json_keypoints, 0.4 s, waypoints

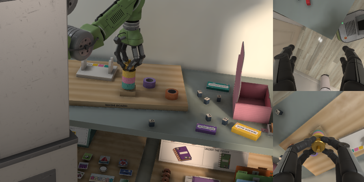R 206 -565 967, 0 0 -100, 94 34 0, 11, tips 19 -13 145, 18 14 145, -18 15 145, -18 -16 145. L 527 -24 986, 5 -12 -99, -93 35 -9, 126, tips 18 74 147, 18 -74 147, -18 -74 147, -18 74 147. Base. Camera -1071 347 1707, 70 -53 -48, -57 -82 6
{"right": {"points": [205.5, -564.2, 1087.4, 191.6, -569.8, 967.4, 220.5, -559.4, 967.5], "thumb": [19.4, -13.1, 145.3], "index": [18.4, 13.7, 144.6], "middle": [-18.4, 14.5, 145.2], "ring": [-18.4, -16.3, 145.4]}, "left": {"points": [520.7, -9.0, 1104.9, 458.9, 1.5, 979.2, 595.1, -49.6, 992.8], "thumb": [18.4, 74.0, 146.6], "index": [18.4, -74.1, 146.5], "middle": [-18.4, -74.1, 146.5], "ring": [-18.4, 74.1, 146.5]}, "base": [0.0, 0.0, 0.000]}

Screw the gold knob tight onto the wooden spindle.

{"right": {"points": [205.0, -563.8, 1080.9, 196.4, -558.6, 960.9, 213.3, -569.3, 960.9], "thumb": [18.6, 4.6, 136.6], "index": [18.4, -11.7, 131.8], "middle": [-18.4, -11.5, 131.7], "ring": [-18.4, 10.3, 131.8]}, "left": {"points": [521.0, -9.7, 1104.8, 459.3, 0.9, 979.0, 595.5, -50.2, 992.8]}, "base": [-0.1, 0.5, 0.000]}
